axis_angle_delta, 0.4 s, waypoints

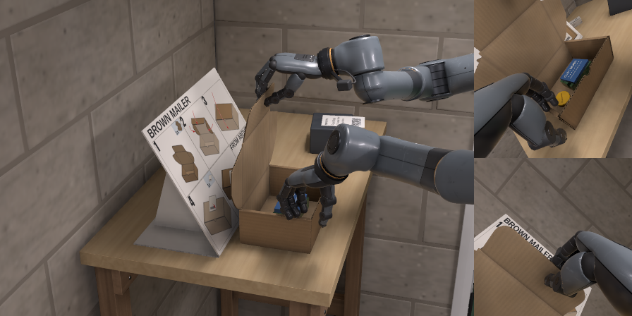R 689 -131 279, 56 -12 -82, 82 -7 57, 0, tips 17 39 123, 24 54 125, 6 53 124, -13 52 122. L 588 34 96, -1 -6 -100, -75 66 -4, 41, tips 17 -18 124, 26 -76 125, 6 -76 124, -15 -77 121. Base. Camera 598 1235 773, 10 -90 -42, -99 -10 -2

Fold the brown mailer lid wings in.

right position: -0.6 0.0 -2.2; rotation: -0.21 -0.98 -0.01 16.4; thumb: 0.3 2.3 -1.0; index: -0.1 -1.4 -0.6; middle: 0.0 -0.7 -0.3; ring: 0.0 -0.6 -0.3
left position: 0.1 0.0 -0.1; rotation: 0.31 0.95 -0.02 0.2; gripper: 4.1; thumb: 0.0 0.0 0.0; index: 0.0 0.0 0.0; middle: 0.0 0.0 0.0; ring: 0.0 0.0 0.0
base: 0.0 0.0 0.0
